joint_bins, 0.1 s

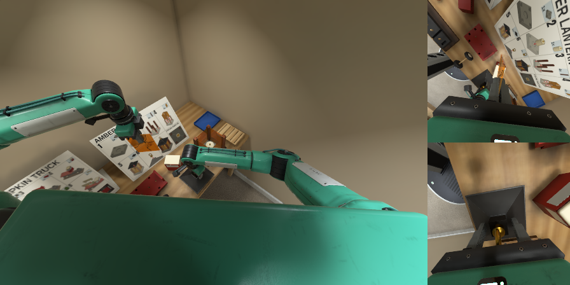R joints 46 2 -90 86 46 -87 121, 403 120 57, -1 -1 -100, 58 81 -1, 58. L joints 72 71 -78 129 82 -90 -22, 432 321 327, 0 0 -100, 98 17 0, 2. Torso joints 775. Base. Camera 125 7 802, 54 3 -84, 6 -100 0

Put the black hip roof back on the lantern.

128 128 128 128 128 129 128 42 128 128 128 128 128 128 128 0 128 128 128 128
